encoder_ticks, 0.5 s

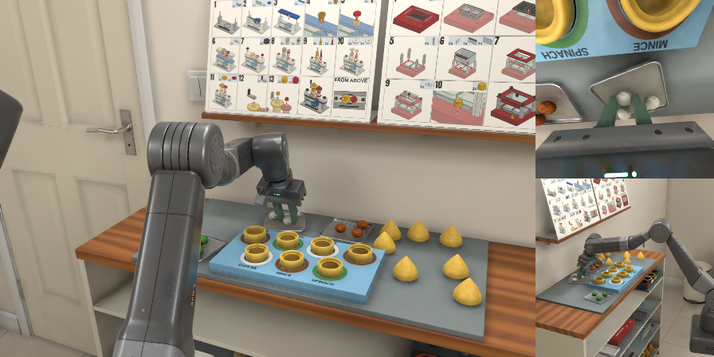R joints -2 49 50 -6 60 15, 788 -65 855, 36 -8 -93, 21 98 0, 26. Torso joints 266. Base. Camera -307 -278 1385, 91 22 -35, 22 -98 -4
2031,2611,2613,1983,2725,2223,26,266,0,0,2048

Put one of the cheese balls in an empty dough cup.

2058,2535,2698,1994,2713,2194,25,266,0,0,2048
